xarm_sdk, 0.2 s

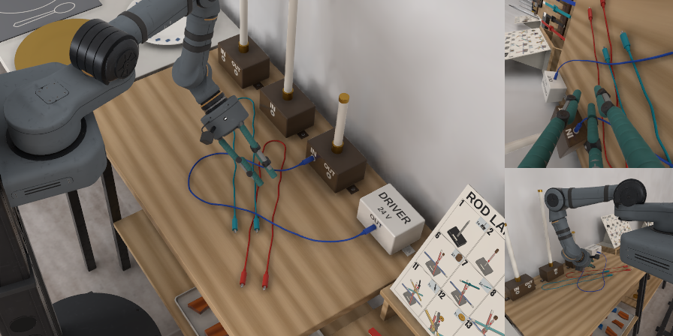R 523 -8 68, 37 -70 -61, -91 -12 -41, 33. Base. Camera 46 -1121 1523, 24 60 -76, 93 -36 1
arm.set_servo_cartesian([522.8, -7.6, 68.0, -146.5, -42.5, -106.5])
arm.set_gripper_position(221)
base.move(0.0, 0.0, 0.0)

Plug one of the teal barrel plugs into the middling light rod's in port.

arm.set_servo_cartesian([512.6, -11.8, 65.1, -146.8, -42.5, -115.5])
base.move(0.1, -0.2, 0.0)
